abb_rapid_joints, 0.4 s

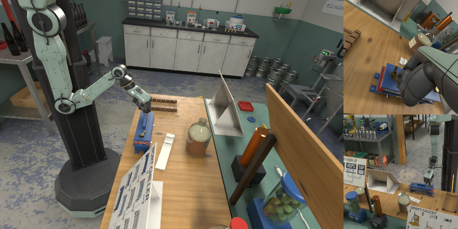R joints -71 -9 137 -17 -94 22, 244 347 123, 0 0 -100, 74 68 0, 0, tips 27 52 97, 23 60 150, 8 52 89, -13 48 80. Torso joints 665. Base. Camera 1025 3 757, -65 46 -61, 52 85 9
MoveAbsJ [-70.9,-9.2,137.4,-16.6,-94.2,22.0], vmax, fine, tool0;
g_MoveTo 0.0;
Set_thumb [27.1,52.4,96.7];
Set_index [22.8,59.5,149.6];
Set_middle [7.8,52.4,89.3];
Set_ring [-13.4,48.0,79.9];
Set_torso [665.0];
Set_base [0.0,0.0,0.0];

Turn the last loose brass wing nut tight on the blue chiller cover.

MoveAbsJ [-75.9,-6.6,134.8,-19.2,-95.8,25.6], vmax, fine, tool0;
Set_thumb [27.8,53.6,96.9];
Set_index [22.7,57.9,148.7];
Set_middle [7.8,52.4,89.2];
Set_ring [-13.6,48.3,80.3];
Set_base [-0.1,0.0,0.0];
